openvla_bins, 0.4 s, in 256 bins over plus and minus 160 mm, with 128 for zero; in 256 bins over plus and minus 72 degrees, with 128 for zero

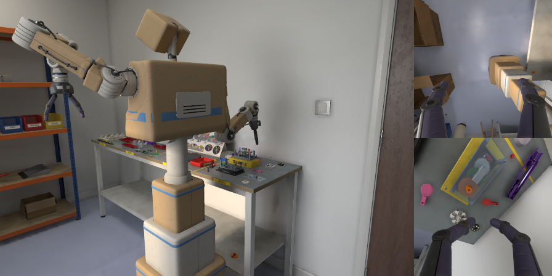R 317 18 1704, 22 89 40, 10 -43 90, 26, tips 0 -22 146, 0 21 147. L -622 -95 1169, 1 98 19, 70 -14 70, 126, tips 0 75 146, 0 -74 147. Base. Camera 501, -1 -98 -19

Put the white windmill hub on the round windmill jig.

171 162 93 112 124 141 53 128 128 128 128 128 128 128 128 128 128 128 128 255 128 128 128 128 128 128 128 128 128
